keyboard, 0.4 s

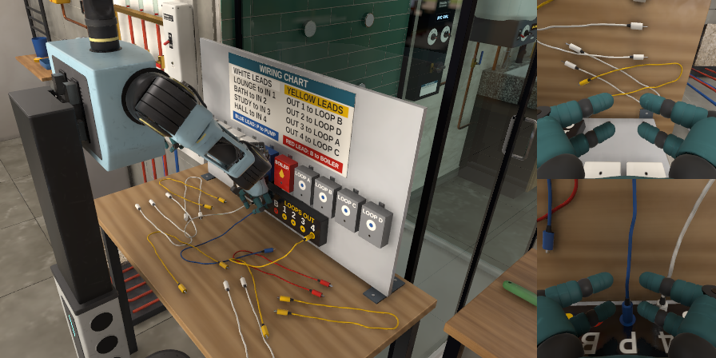R -35 808 1231, 2 100 2, -62 0 79, 24, tips 19 -20 109, 19 20 109, -19 20 109, -19 -20 109. L -335 682 1432, 3 100 2, -63 0 78, 24, tips 19 20 109, 19 -20 109, -19 -20 109, -19 20 109. Base. Camera 884, 0 49 87, 100 -1 0

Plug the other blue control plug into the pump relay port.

R> d14 r3 s96 k1 e16 j2
